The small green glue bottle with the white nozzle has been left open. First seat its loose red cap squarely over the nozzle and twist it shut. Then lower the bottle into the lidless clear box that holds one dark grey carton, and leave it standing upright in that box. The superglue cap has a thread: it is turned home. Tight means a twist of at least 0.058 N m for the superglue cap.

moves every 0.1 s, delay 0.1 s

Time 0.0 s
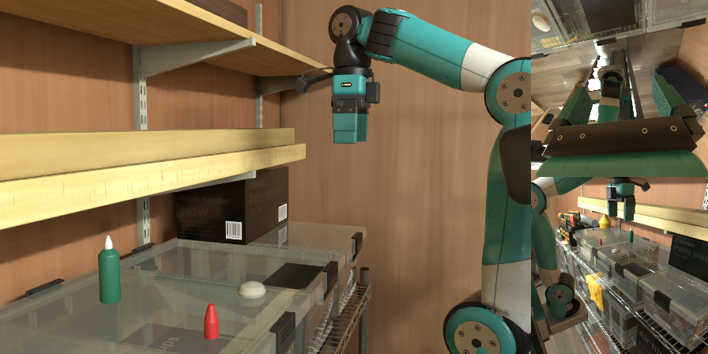C506 R539506468500600500536500593094e591488420

hold
R500497500
R500490500e500491500
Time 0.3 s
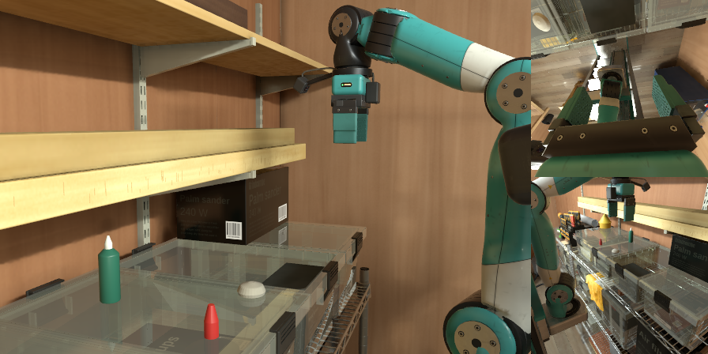C506 R539506468500600500536500593094e591488420

R500482500e500482500
R500500500e502495498
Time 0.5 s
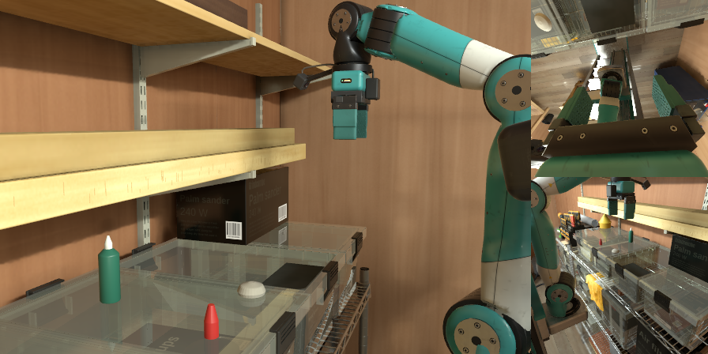C506 R539502468500600500536500593094e591484420

R500510500e500510500
hold
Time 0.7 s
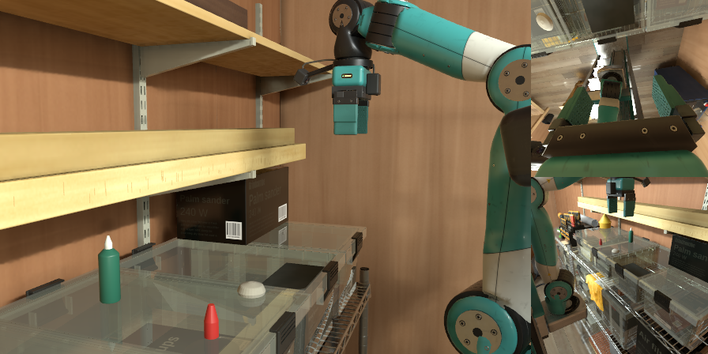C506 R539505468500600500536500593094e592486420

hold
hold
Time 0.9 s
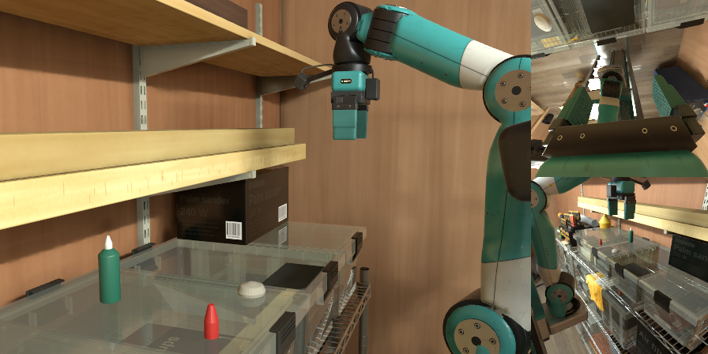C506 R539504468500600500536500593094e591487420

R498502499
R489507494502499502500
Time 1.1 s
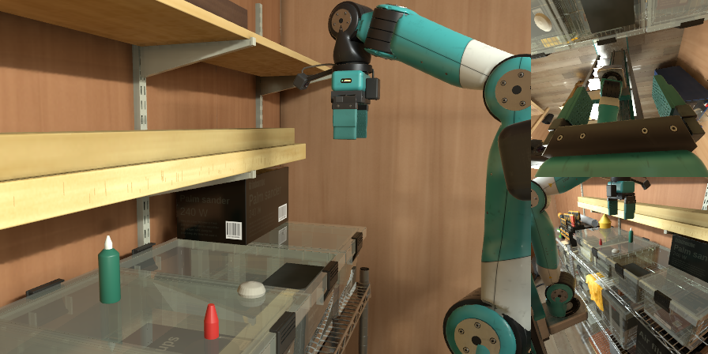C506 R539505468500600500536500593094e591487420

R477513490503498505493
R464520484504497508500
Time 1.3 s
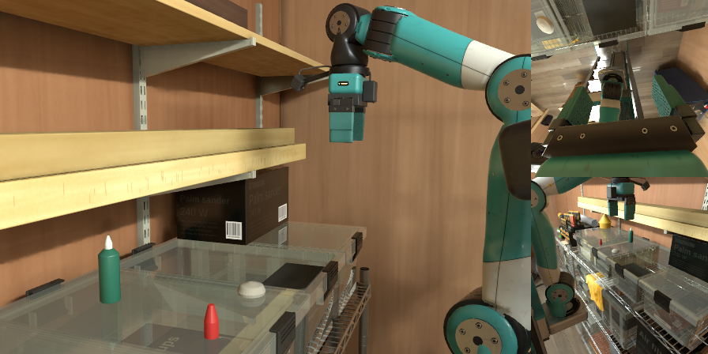C506 R534507466497600502535499594087e592487420

R455526480505496510496
R451529475505496511500
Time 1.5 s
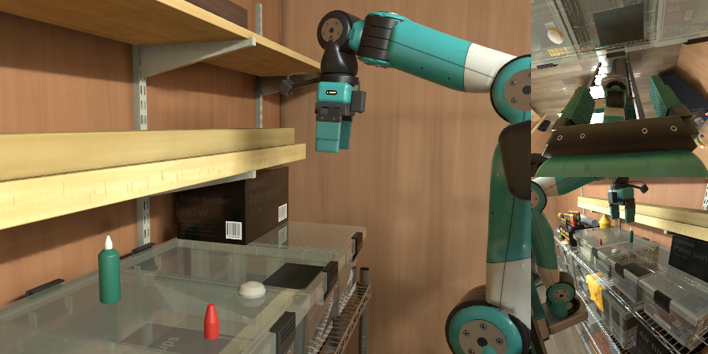C506 R526512462491599505532498595083e593487421

R450530472504496513496
R450530470503495514500
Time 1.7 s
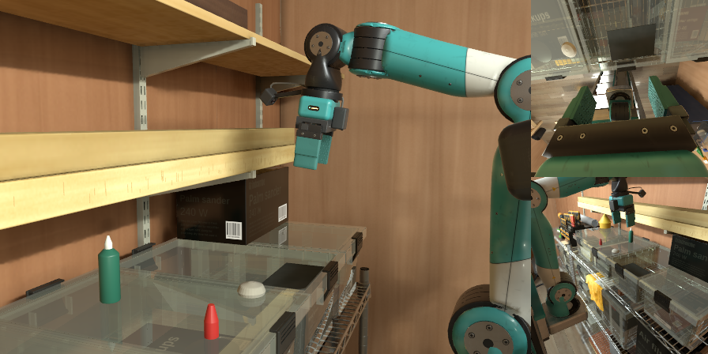C506 R516519458483598508530497595079e594487422

R448530466502495516500
R450530468501495517500
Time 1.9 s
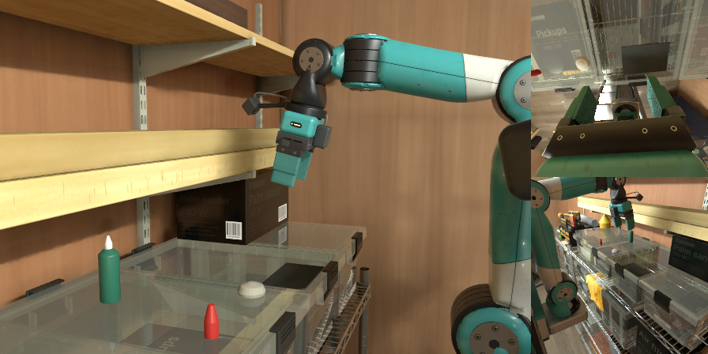C506 R505525451472596509527498596079e593487423

R451531469501495517495
R451531467502496517500
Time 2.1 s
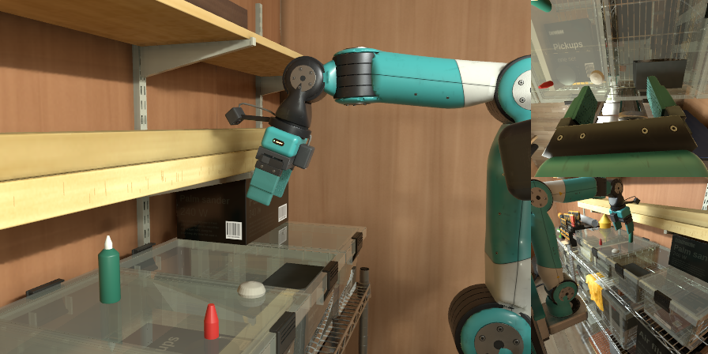C506 R495531445461592509523500597074e591487424

R452531467502497518500
R454529466503497519500
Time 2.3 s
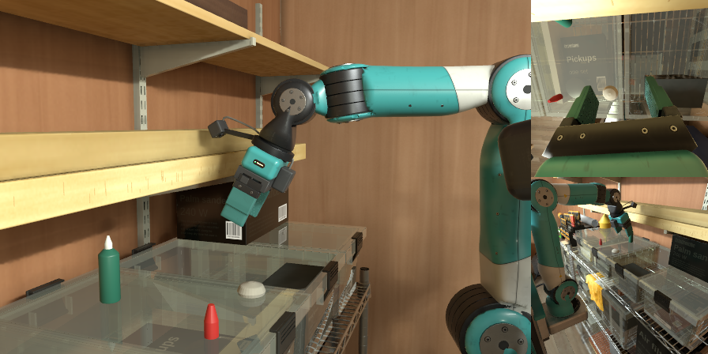C506 R486537438451586510522501598074e588486425

R453529465503498519497
R453525467504498518500
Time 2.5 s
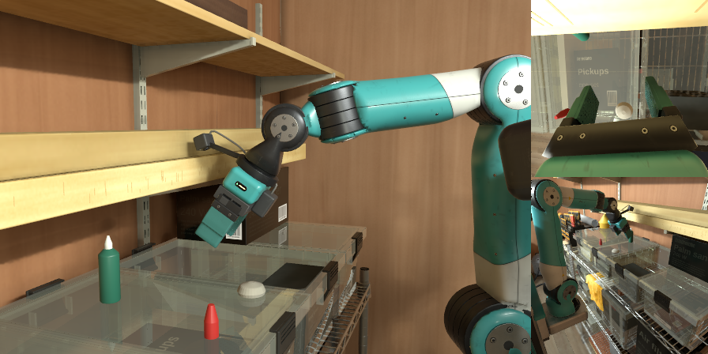C506 R476543431440579511520502598071e582486425

R455520473504498515500
R463513482503498511500
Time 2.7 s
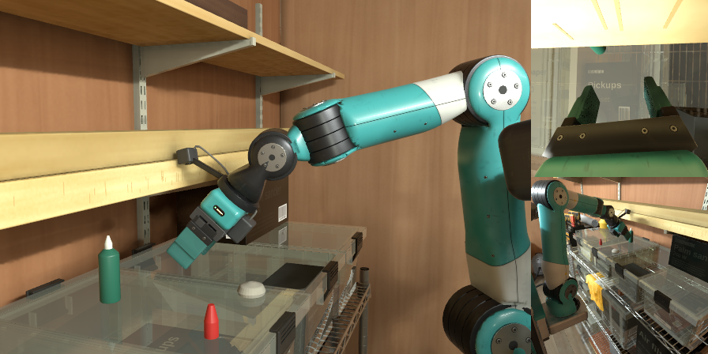C506 R467548425431572512518501598071e574487424

R472507489502499507500
R485502496501499504500
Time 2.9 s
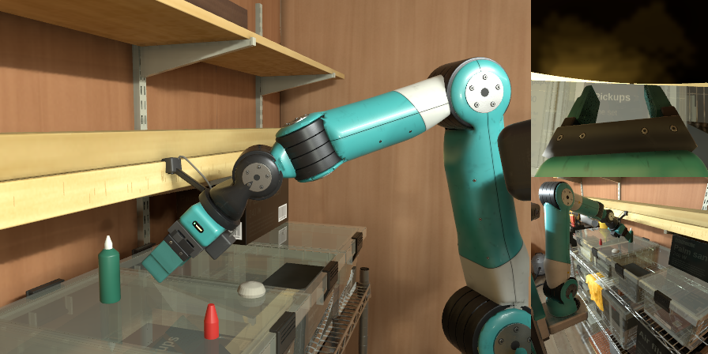C506 R461550423428568513517500598071e569488423

hold
hold
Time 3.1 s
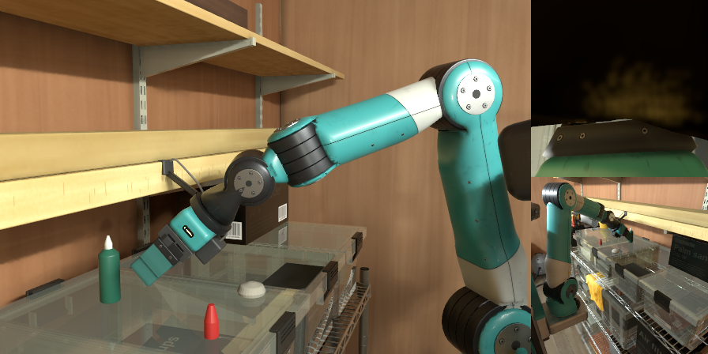C506 R459550422427567512517500599071e568488423

hold
R488502498500501501497
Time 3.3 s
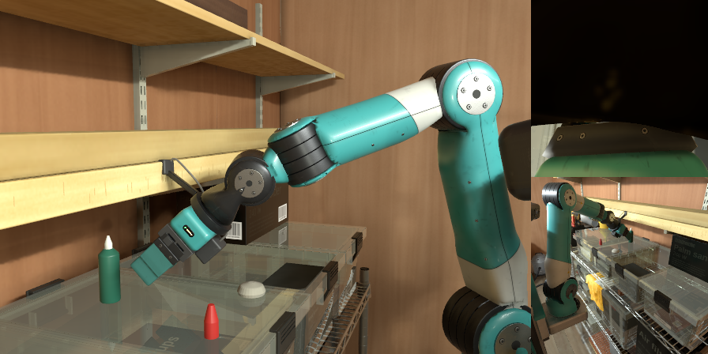C506 R459550422427567512517500599071e568488423

R477503497501501503489
R468504498501502503500
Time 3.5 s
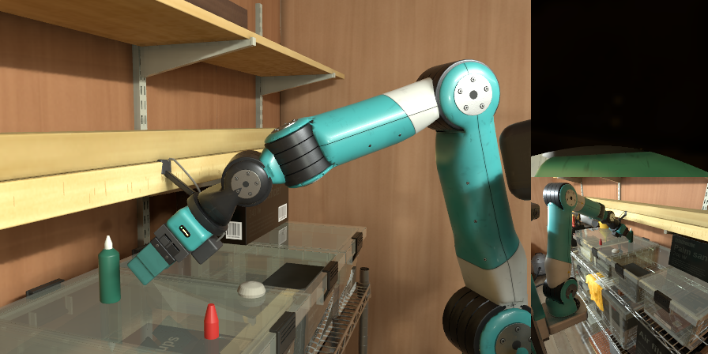C506 R454550422426566513518500598060e564489422

R468502501501503504494
R470501503501504504500
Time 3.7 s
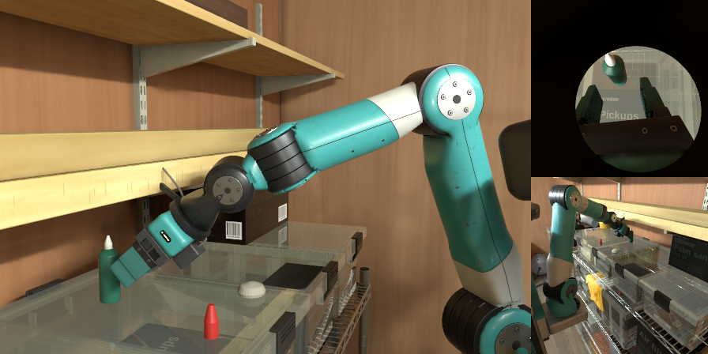C506 R448551422424564515520500598054e558491421

R476501504501504504500
R488499502
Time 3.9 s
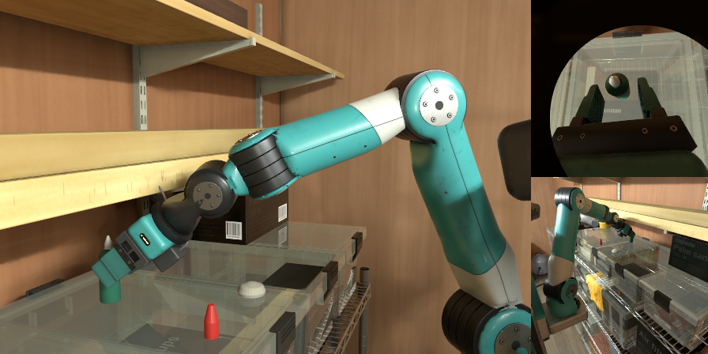C506 R443551423423562518523500597054e553493420

R496500501
R500499500500500501500
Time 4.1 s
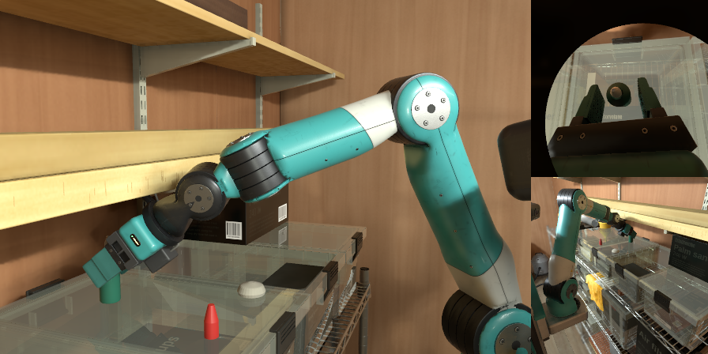C506 R442551423423561518523500597054e552493420

R500500500500500501471
hold
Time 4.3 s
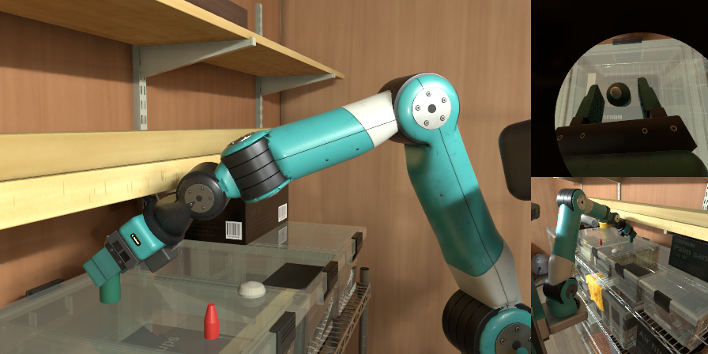C506 R442551423423560518523500597054e552493420

hold
hold
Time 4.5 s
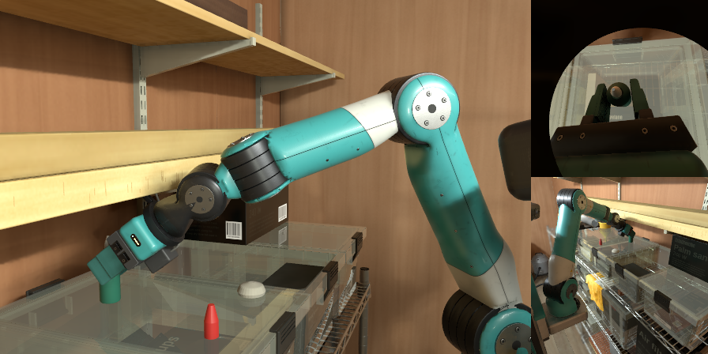C506 R442551423422560518523500597029e552493420

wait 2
R509497498499500501495
R518493495499499503500
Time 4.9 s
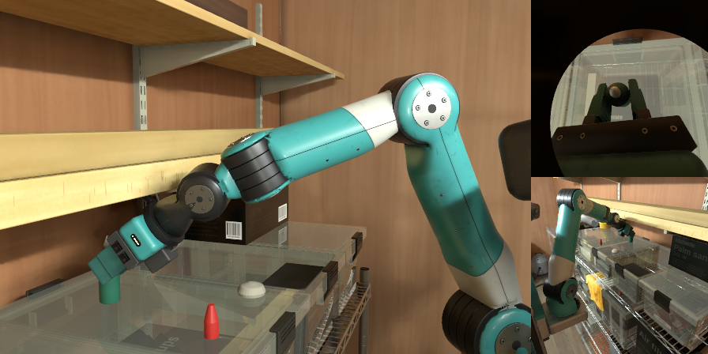C506 R442551423422560518523500597029e553493420

R526490492498498504500
R530489490498497503500
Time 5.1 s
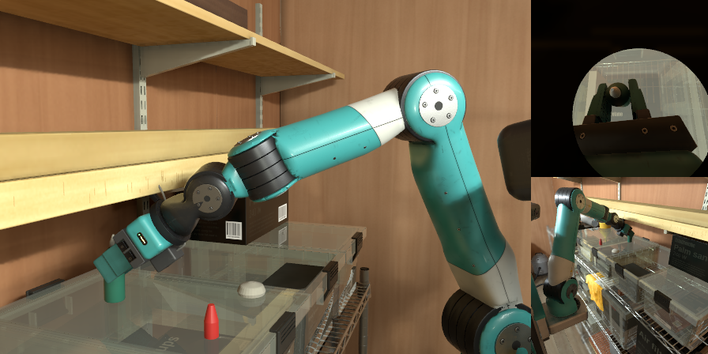C506 R446549422421558517522502597029e559491420

R538489488499495500500
R545488487500490498500
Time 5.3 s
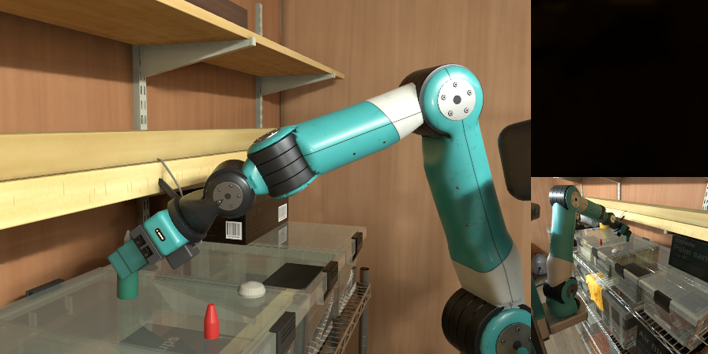C506 R453547419419557514520504598029e567488422

R550490487501483497500
R554492487501476496500
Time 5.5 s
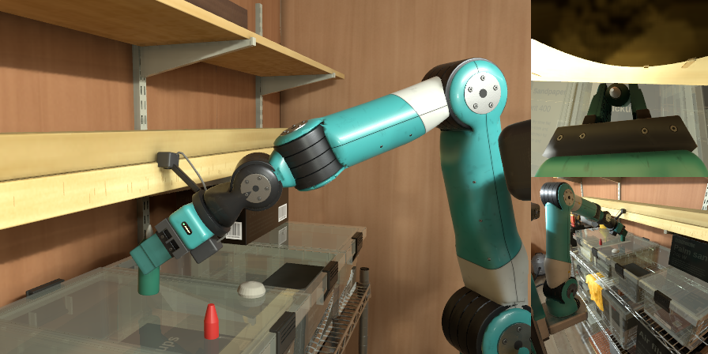C506 R462545417419558508512503599029e577487424

R553496488501471496500
R548501491500468498500
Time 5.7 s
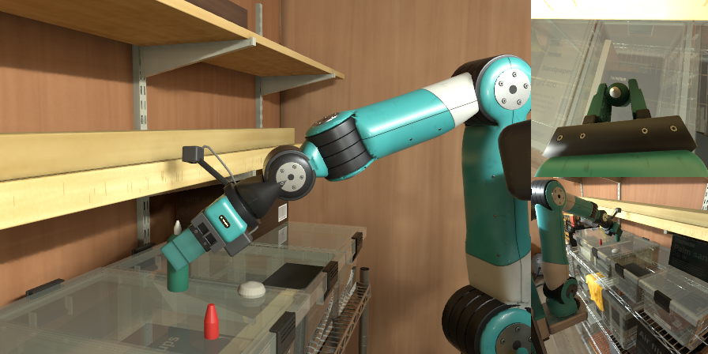C506 R474543414420560494494502600029e589486426

R543508493500468499500
R537514495500472500500
